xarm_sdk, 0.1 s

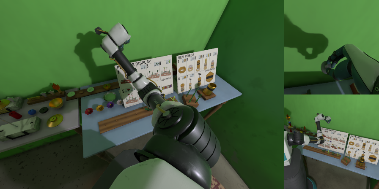R 556 -581 325, 34 -25 -91, 43 -82 38, 6, tips 15 34 124, 24 57 126, 6 53 125, -10 42 56, -22 42 51. Base. Head -56 47. Camera 70 -88 642, 34 -55 -76, -83 -56 4
arm.set_servo_cartesian([555.6, -581.2, 324.8, 157.3, -9.7, 31.6])
arm.set_gripper_position(56)
arm.move_thumb(14.8, 33.7, 124.0)
arm.move_index(24.4, 57.0, 126.0)
arm.move_middle(6.0, 53.0, 124.6)
arm.move_ring(-10.5, 42.1, 56.3)
arm.move_little(-21.6, 41.7, 51.2)
base.move(0.0, 0.0, 0.0)
head.move(-56.1, 47.0)

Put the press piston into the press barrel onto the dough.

arm.set_servo_cartesian([537.9, -603.7, 344.5, 157.0, -11.3, 26.6])
arm.set_gripper_position(0)
arm.move_thumb(16.8, 44.3, 121.1)
arm.move_index(22.5, 49.2, 123.1)
arm.move_middle(5.9, 50.7, 123.6)
arm.move_ring(-10.7, 42.4, 56.0)
arm.move_little(-21.1, 41.7, 51.1)
base.move(0.1, 0.1, 0.0)
